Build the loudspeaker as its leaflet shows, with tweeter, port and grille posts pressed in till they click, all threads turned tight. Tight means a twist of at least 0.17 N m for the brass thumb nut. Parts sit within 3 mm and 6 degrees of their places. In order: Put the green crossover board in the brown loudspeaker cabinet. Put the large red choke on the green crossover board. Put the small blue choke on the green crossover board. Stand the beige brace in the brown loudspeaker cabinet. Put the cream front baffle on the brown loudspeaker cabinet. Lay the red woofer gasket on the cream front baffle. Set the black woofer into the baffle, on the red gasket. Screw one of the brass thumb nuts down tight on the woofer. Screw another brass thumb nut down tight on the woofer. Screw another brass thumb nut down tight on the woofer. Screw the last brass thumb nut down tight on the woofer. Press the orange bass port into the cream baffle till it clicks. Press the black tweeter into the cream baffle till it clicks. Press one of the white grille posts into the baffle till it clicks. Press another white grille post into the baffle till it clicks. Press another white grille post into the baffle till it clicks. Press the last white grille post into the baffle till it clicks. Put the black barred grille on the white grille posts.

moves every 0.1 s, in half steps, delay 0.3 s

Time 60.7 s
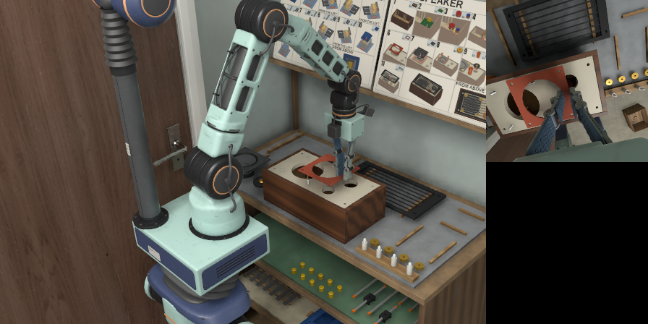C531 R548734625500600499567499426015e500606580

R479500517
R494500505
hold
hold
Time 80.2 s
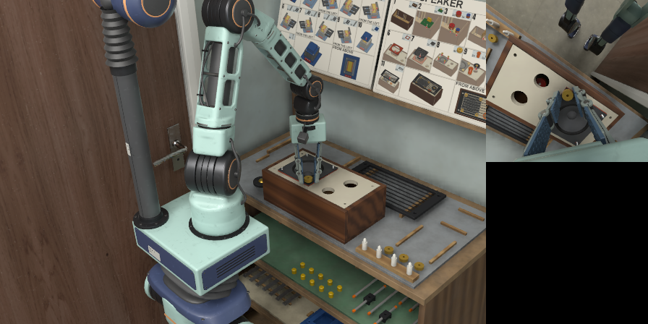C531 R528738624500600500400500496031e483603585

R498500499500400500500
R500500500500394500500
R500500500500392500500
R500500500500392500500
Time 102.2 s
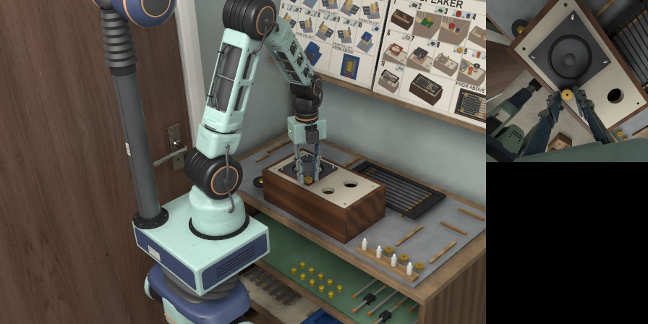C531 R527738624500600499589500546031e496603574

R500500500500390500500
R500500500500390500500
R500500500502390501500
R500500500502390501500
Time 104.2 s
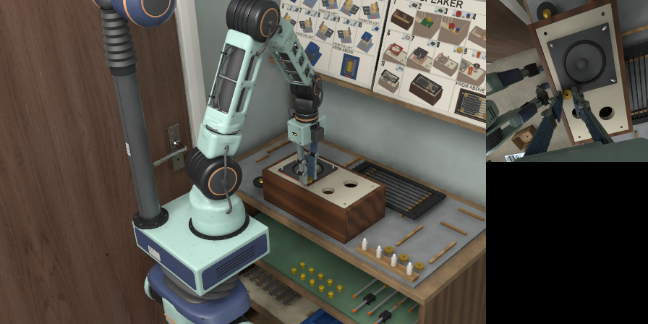C531 R527738624500600500587500549022e497603573

R500500500500606500500
R500500500500606500500
R500500500500606500500
R500500500500606500500
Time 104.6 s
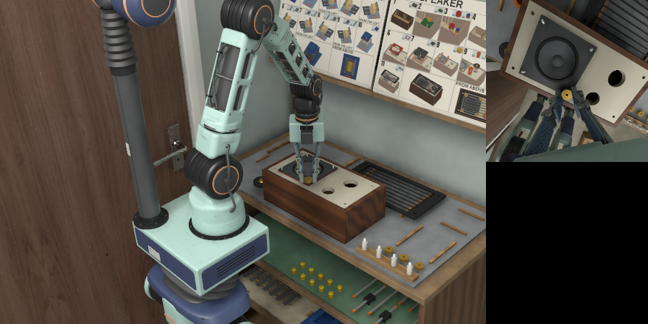C531 R527738624500600500596500471022e494603576

R500500500500608500500
R500500500500606500500
R500500500500606500500
R500500500500608500500
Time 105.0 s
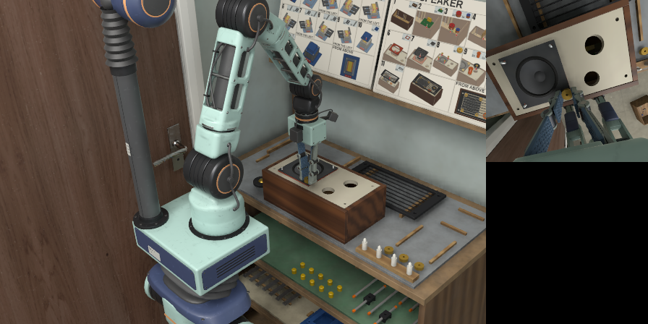C531 R527738624500600500546499411022e491603578

R500500500500602500500
R500500500500586500500
R500500500500560500500
R500500500500528500500
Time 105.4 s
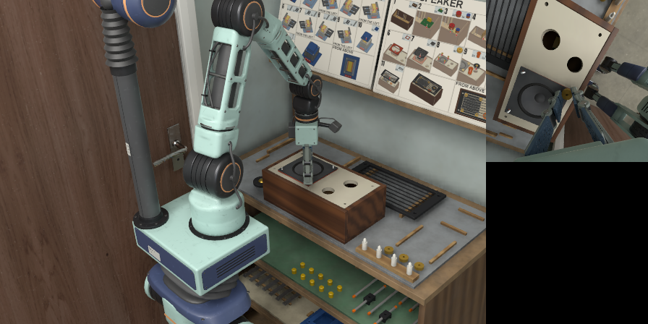C531 R527738624500600500472500404022e488603580

hold
hold
R500500500500504500510
hold
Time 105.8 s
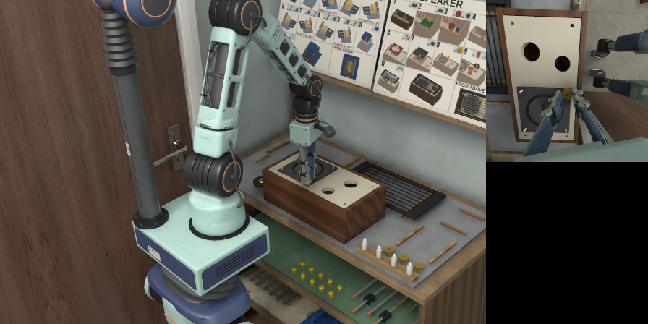C531 R527738624500600499448500415022e488603581

hold
hold
R500496500
R501478498500498500500
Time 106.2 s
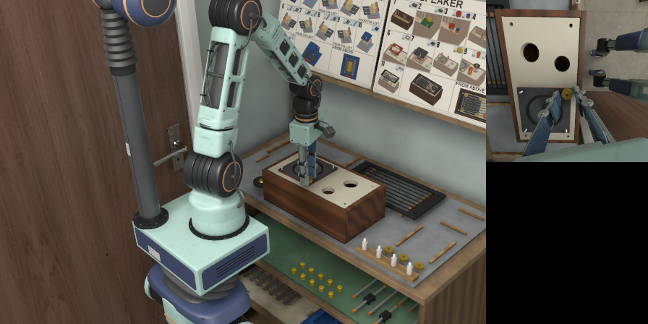C531 R527738624500600499447500415033e488603581

R504460495500496500500
R516454482500486500500
R534460466500474500505
R555476449499460502500
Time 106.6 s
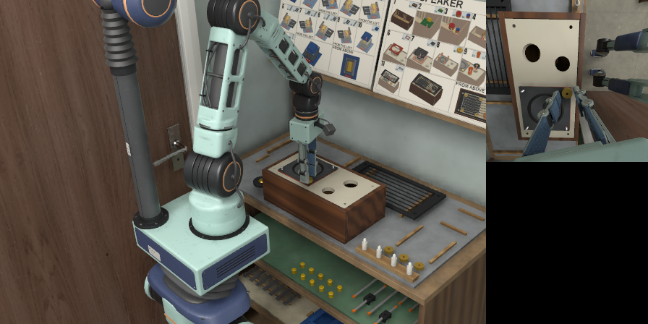C531 R528732623500600500449500414032e486601578

R568492434499450502500
R576500427500444500500
R576500424500442500500
R578500424498442499500
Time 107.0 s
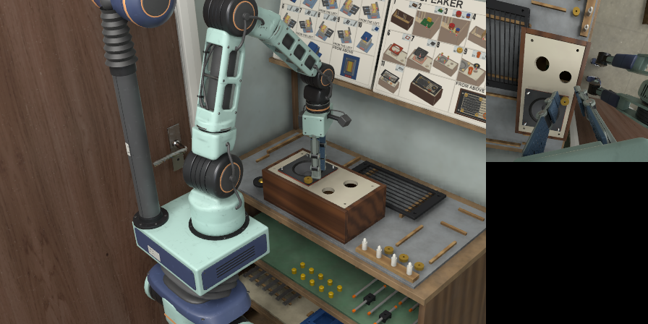C531 R540728612500600500478500403037e487600572

R577502426498442499500
R574506426498442499500
R577512426501442498500
R575528429501446498500
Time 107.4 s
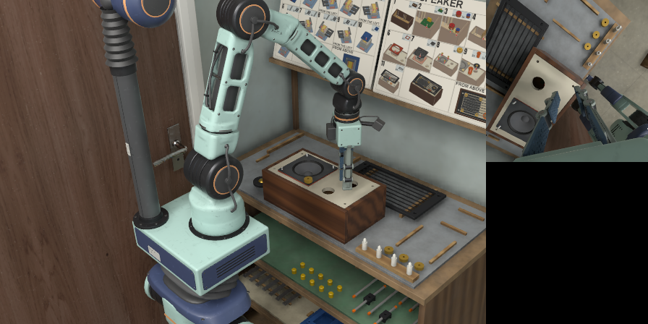C531 R557728595499600500521500402037e494601570

R567548436498450499500
R553570447498458499500
R540586460498468499500
R524594475500480497500
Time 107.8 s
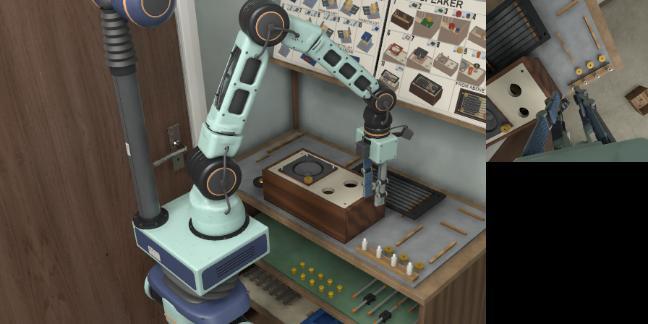C531 R572735581499600500556500417037e507606568

R511592489500490497500
R504574495
R500550500
R499526502
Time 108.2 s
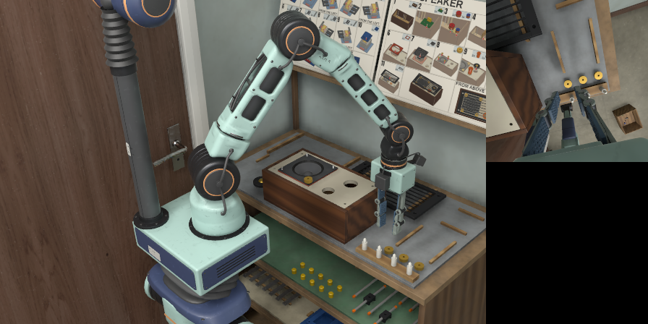C531 R577753576499600500566500425037e522615568

hold
hold
hold
hold
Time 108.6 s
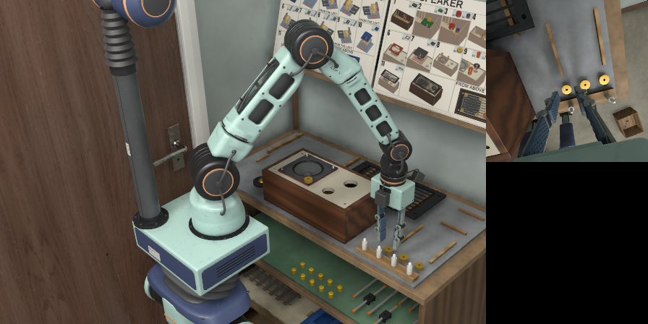C531 R577760576500600499566500425037e526619569

R502514501
R502530501500498500500
R502536501
R501532498500500500482
R500518500
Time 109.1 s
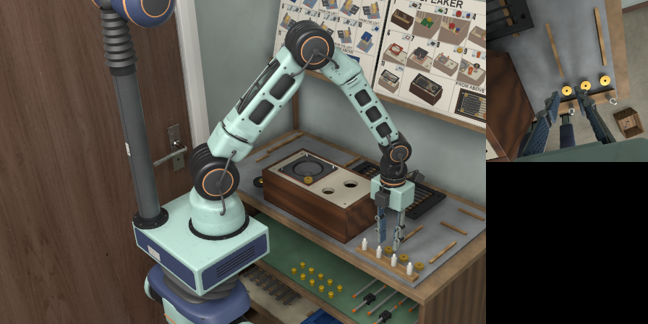C531 R577763576500600499567500426037e528620569

R500506500
hold
hold
hold
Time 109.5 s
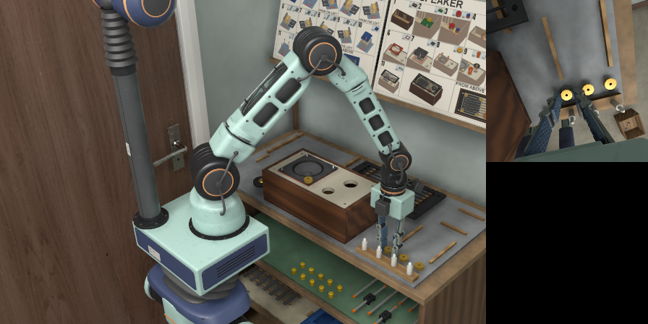C531 R577767576500600499567500426025e531623569

R500496500500500500493
R500480500500500500504
R500458500
R498428503500498500500
R496410509500494500500
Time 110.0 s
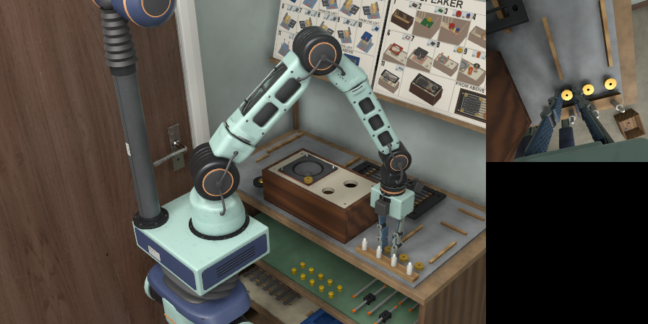C531 R577766576500600500567500426024e530622569

R489404521500486500500
R480408535499478502500
R470420555499466502500
R461436571499454502500
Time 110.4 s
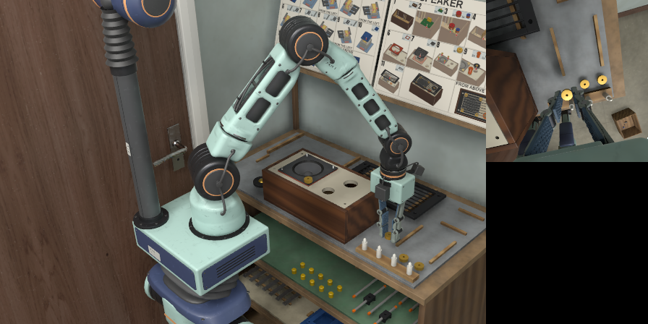C531 R577750578501600500569499428024e518612567

R454460583499446502500
R452478589502442501500
R449492592502440501500
R448498594502440501500
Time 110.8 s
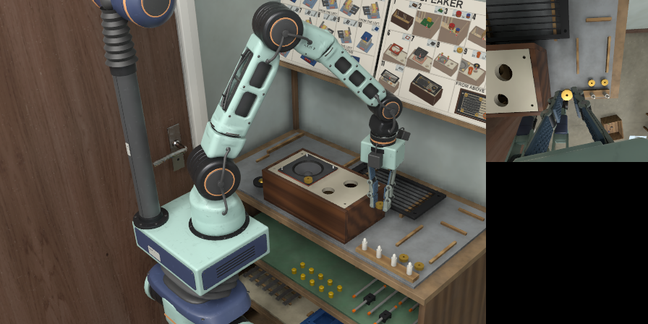C531 R568734592500600499589499455024e507606568

R448502594500440500500
R448502594500440500500
R449502592502442501500
R449500592502442501500
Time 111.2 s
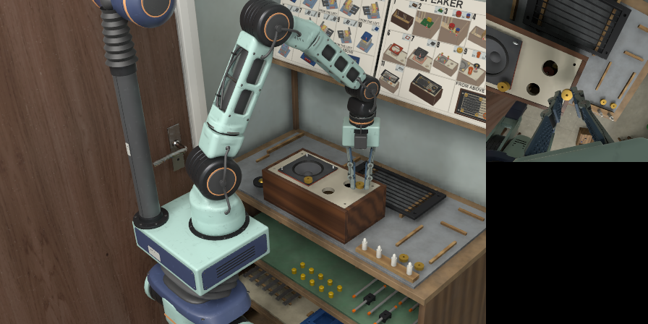C531 R559733610500600499600500493024e504606573

R449500592502440501500
R449500592502440501500
R449502592502440501500
R451502591501440498500
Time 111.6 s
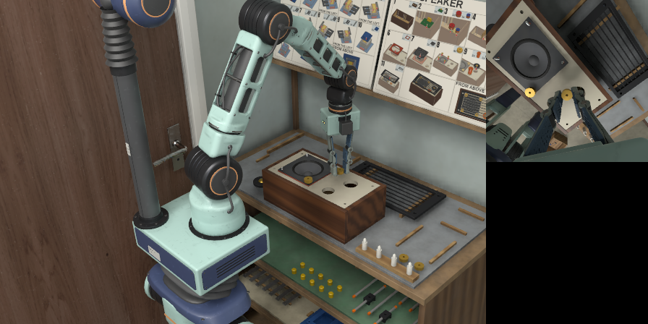C531 R547733630500600499593500537024e504608579

R450500588501444498500
R454500580502448501500
R466500564502458501500
R476500545502470501500
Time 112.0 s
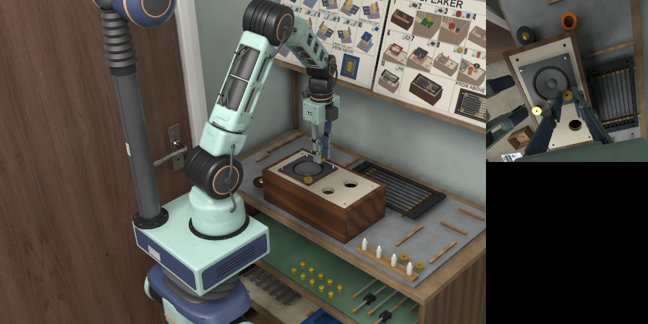C531 R535733652501600499564500577024e506612588

R489500521
R495500506500496500500
hold
hold
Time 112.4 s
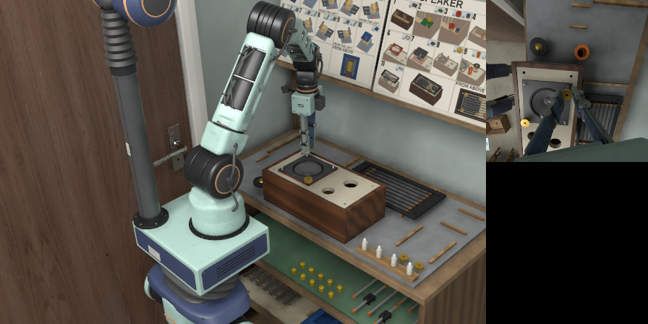C531 R530733662500600499545501589024e507615593

R501508498
R503516500
R502518501
R500514500
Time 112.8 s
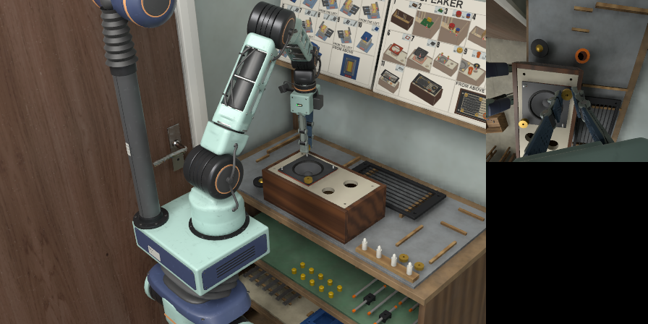C531 R529733662500600499544501590024e507615593

R500510500
R500508500503504500500
R500506500503528500500
R500502500500558500500
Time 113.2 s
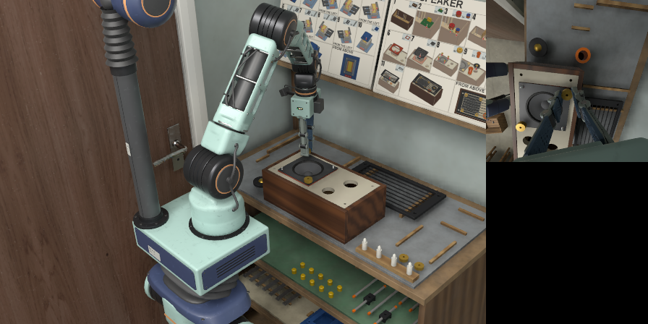C531 R530737662500600499544501590024e508616594

R500500500500582500500
R500500500500598500500
R500500500500604500500
R500500500498606499500
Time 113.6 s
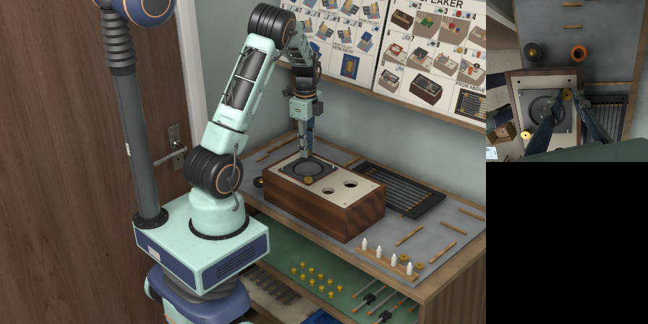C531 R529738662500600500568500573024e506616595

R500500500500604500500
R500500500500604500500
R502500501500604500500
R503500500500606500500
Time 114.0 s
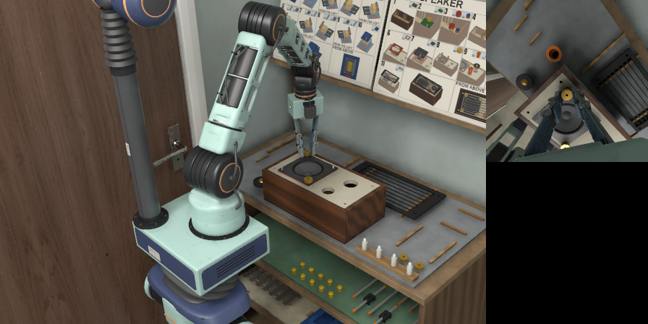C531 R529738662500600500600500494024e500615599

R503500500500606500500
R503500500500604500500
R501500498500604500500
R501500498500604500500
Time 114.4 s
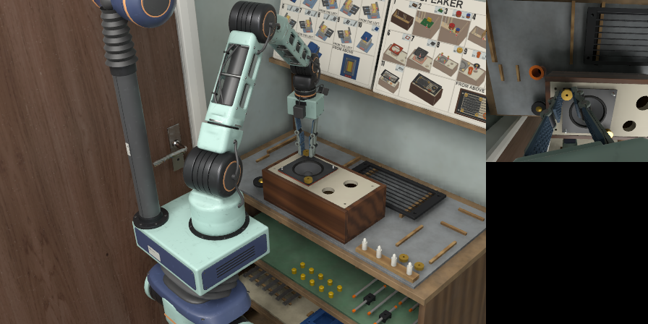C531 R529738662501600500574499433024e495615602

R501500498500604500500
R503500500500604500500
R503500500500606500500
R501500498498606499500
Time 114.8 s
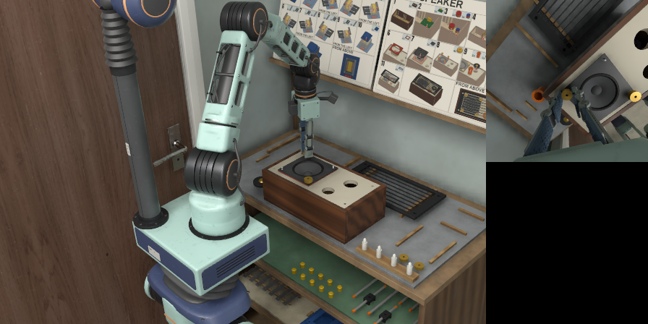C531 R530738662500600500495500400024e490615605

R501500498498608499500
R501500498500604500500
R501500498500592500500
R501500498498572499500
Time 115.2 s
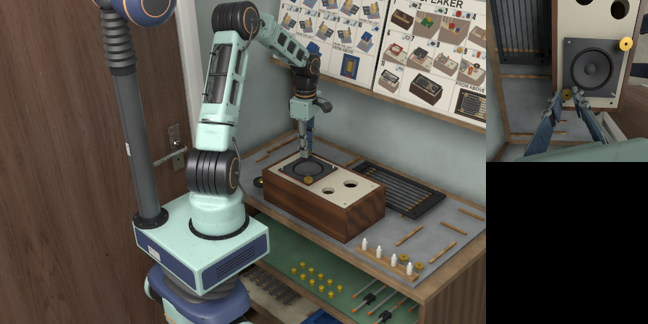C531 R530738662500600500433500426024e484616608

R501500498498540499500
R501500498500514500500
hold
hold
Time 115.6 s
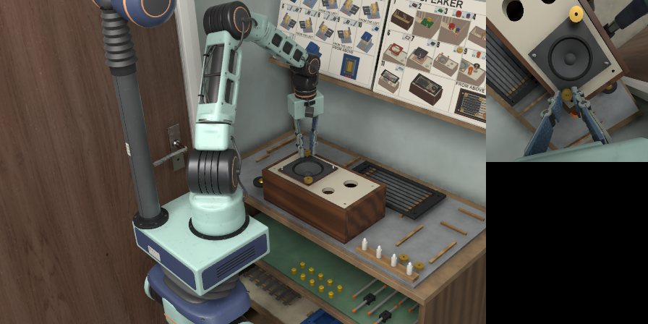C531 R530738662501600500402500478024e480617610

R501500498500500500510
R501500498500500500507
hold
hold
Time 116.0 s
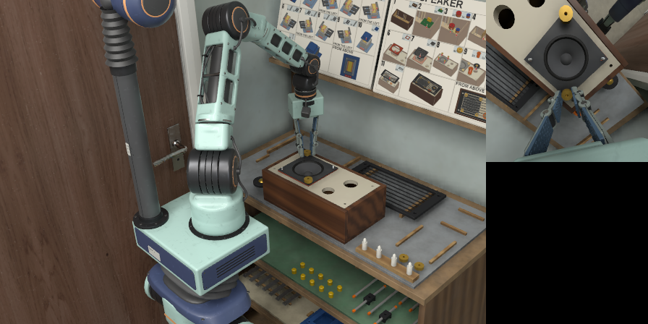C531 R530738662500600500402500481024e480617610

R499500502500484500500
R499500502500458500500
R500500500498430499500
R500498500498408499500
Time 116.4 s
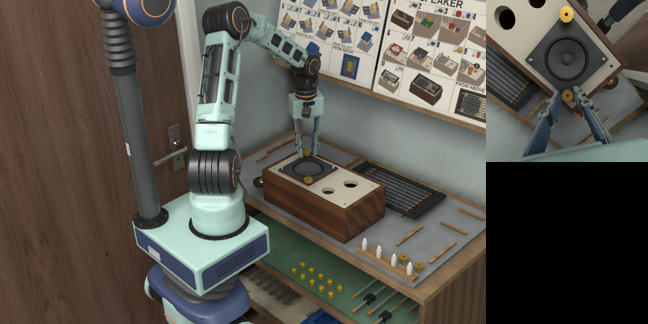C531 R530738662500600500402500480031e481617610

R500498500500396500500
R500498500502392501500
R498500499500394500500
R499500502500394500500
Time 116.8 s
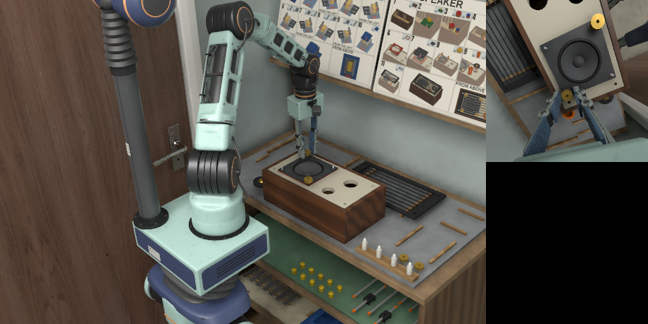C531 R530737662501600499436500423031e485616607

R499500502500392500500
R500500500500392500500
R500500500500392500500
R500500500500394500500
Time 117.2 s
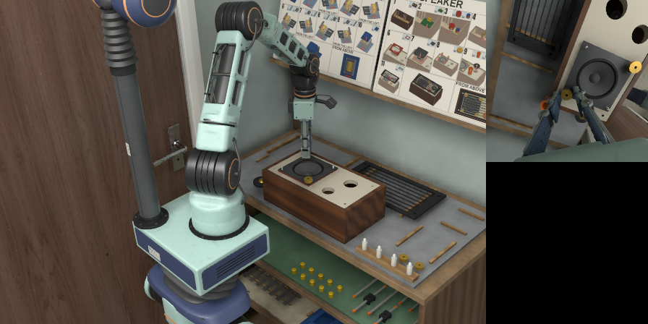C531 R529738662501600500501500400031e491615604

R500500500500394500500
R500500500499392502500
R500500500499392502500
R500502500500392500500
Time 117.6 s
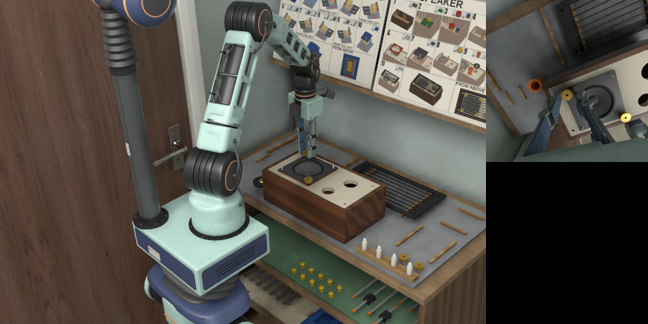C531 R529737662501600500573499431031e496614601

R500500500500392500500
R500500500500392500500
R500500500500392500500
R500500500500394500500
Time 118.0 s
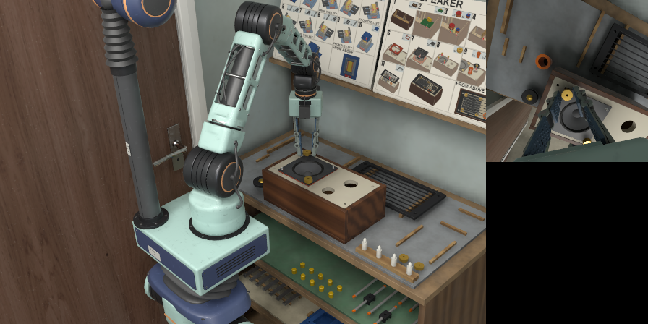C531 R529738662500600499599500514031e502615598

R500500500500392500500
R500500500500392500500
R500500500502392501500
R500500500502392501500
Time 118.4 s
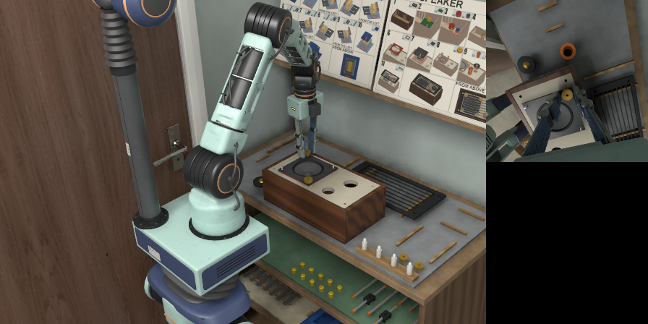C531 R529738662501600499558500581031e508616595

R501500498500394500500
R500500500500392500500
R500500500500394500500
R500502500500394500500
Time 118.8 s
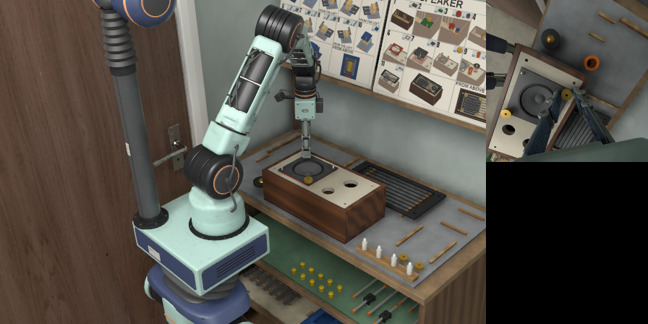C531 R529738662500600500491500600031e514618591

R500500500500400500500
R500500500500414500500
R500500500500456500488
R500500500500518500500
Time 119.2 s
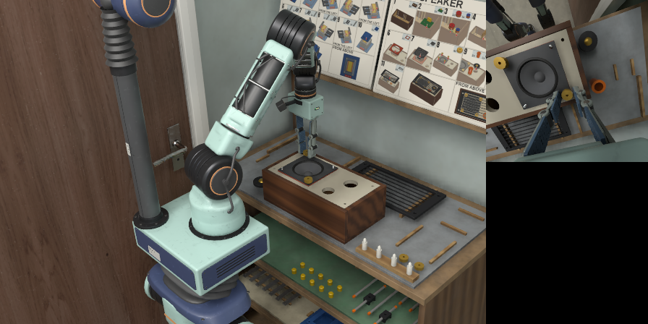C531 R529738663501600500423501564031e520621588

R500500500500566500500
R500500500500594500500
R500500500500604500500
R500500500500608500493
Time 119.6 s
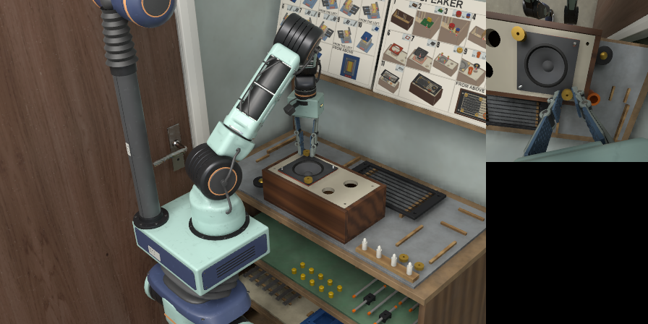C531 R529738662500600500420501559024e520621588

R500500500500608500504
R500500500500608500500
R500500500500608500500
R500500500498608499500
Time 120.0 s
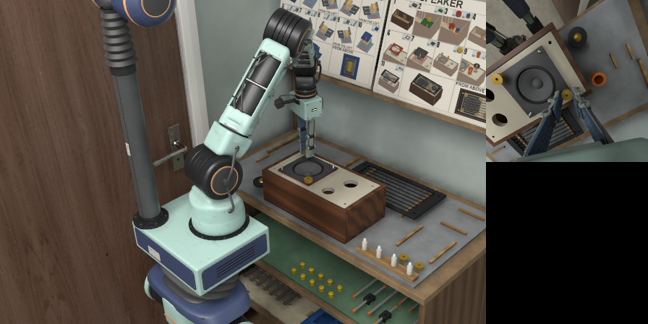C531 R529738662500600500486500599024e514618592

R500500500498608499500
R500500500500610500500
R500500500500608500500
R500500500500606500500
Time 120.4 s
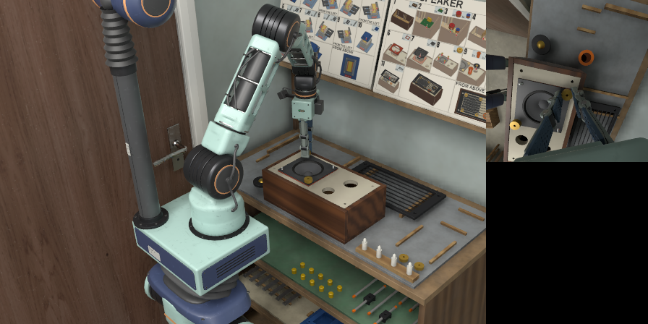C531 R529738662500600499561500579024e507616595

R500500500500606500500
R500500500500606500500
R500500500500608500500
R500500500499608502500
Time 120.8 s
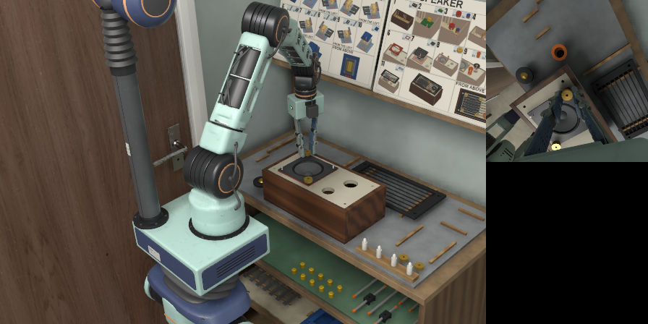C531 R529738662500600500598500521024e502615598

R500500500499608502500
R498500499500606500500
R498500499500608500500
R498500499500608500500
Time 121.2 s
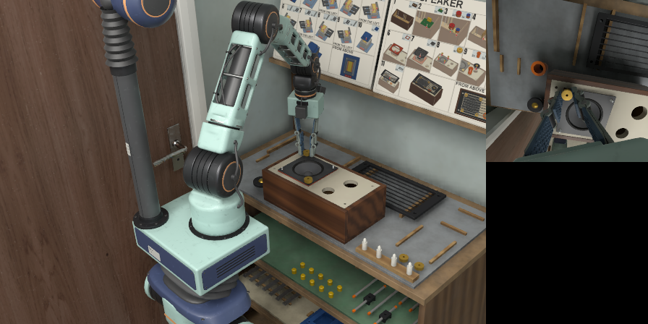C531 R530738662500600500583500444024e496615601

R500500500500610500500
R500500500500608500500
R500500500500608500500
R500500500500606500500
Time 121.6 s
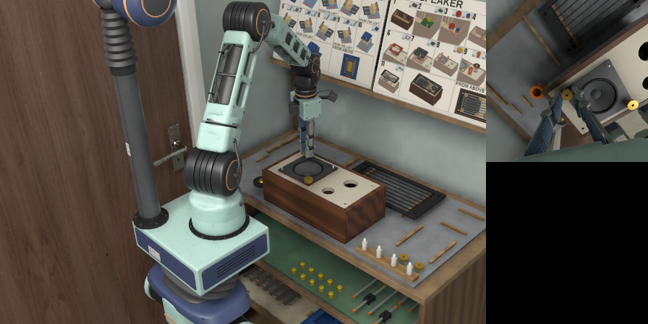C531 R530738662500600500517500401024e491615604

R500500500500608500500
R500500500499608502500
R500498500499598502500
R500498500498584499500
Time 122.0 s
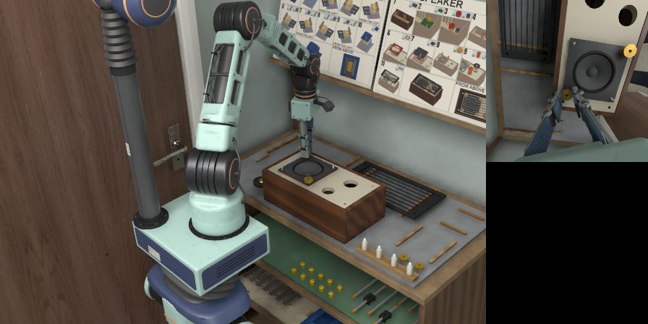C531 R530738662500600500433500426024e485616607

R500498500498558499500
R500498500500526500500
hold
hold
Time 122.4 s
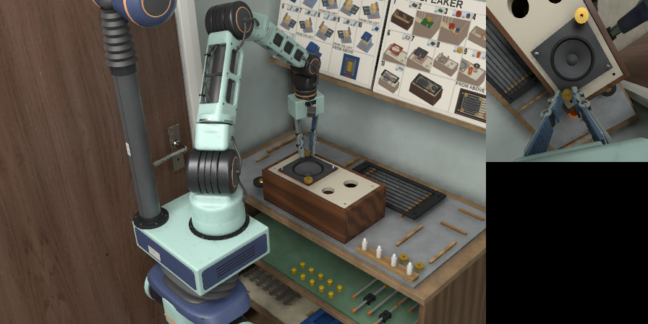C531 R530738662500600499402500478024e481617610

R500498500500500500500
hold
R500498500500500500510
R500498500500500500507
hold
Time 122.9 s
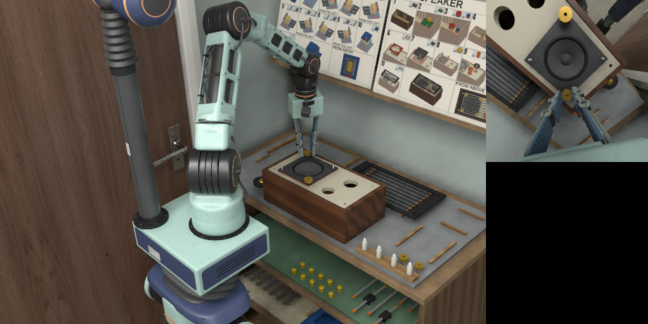C531 R530738662500600500402500481024e481617610

hold
R500502500500484500500
R500502500500456500500
R500500500500428500500
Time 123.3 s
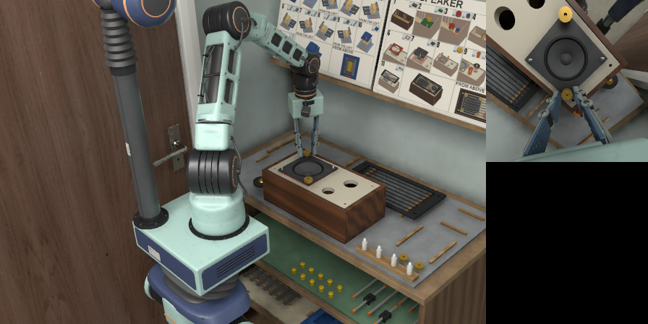C531 R530737662500600500402500481031e481617610

R500498500500408500500
R500500500500396500500
R500500500500394500500
R500500500500394500500
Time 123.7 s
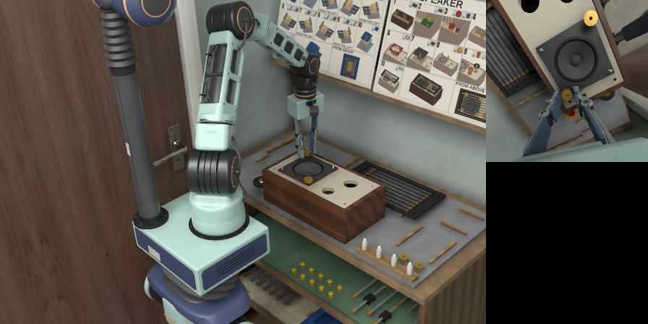C531 R530737662500600499422500437031e484616608

R500500500500392500500
R500500500500394500500
R500500500500392500500
R500500500500392500500
